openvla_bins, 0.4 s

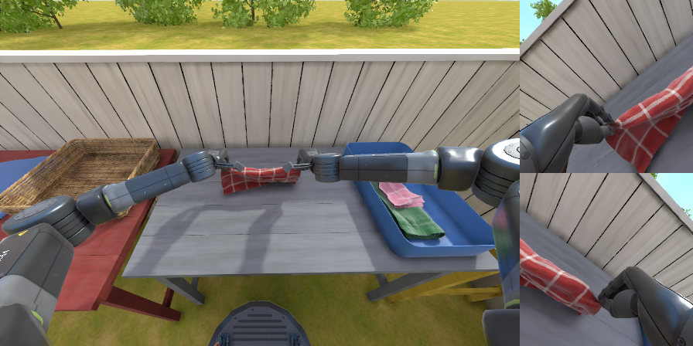R 160 -20 682, -1 45 89, -4 -89 45, 0, tips 14 46 123, 22 52 126, 4 47 124, -13 47 121, -28 49 109. L -138 -22 683, 2 45 89, -5 89 -45, 0, tips 17 -42 125, 23 -56 127, 2 -48 125, -13 -47 121, -28 -49 110. Base. Head 0 43. Camera 1382, 0 -70 -71

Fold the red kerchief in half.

128 154 111 131 128 128 0 128 128 128 128 128 128 128 128 128 128 128 128 128 128 128 128 153 111 131 128 128 0 128 128 128 128 129 128 128 128 128 128 128 128 128 128 128 128 128 128 128 128
